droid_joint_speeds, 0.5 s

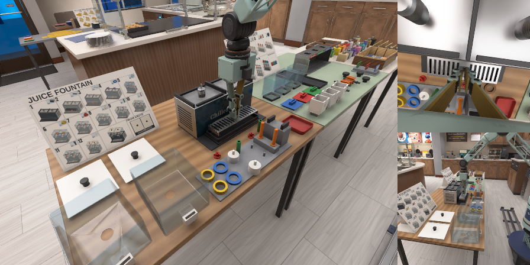R joints 32 43 92 0 45 -7, 738 -447 91, -1 0 -100, -43 -91 0, 5. Torso joints 23. Base. Camera 518 269 558, 39 -69 -61, -89 -45 -6

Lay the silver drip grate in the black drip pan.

[0.00, 0.02, 0.00, 0.00, -0.02, 0.00, 1.00, 0.000, 0.000, 0.000, 0.000]
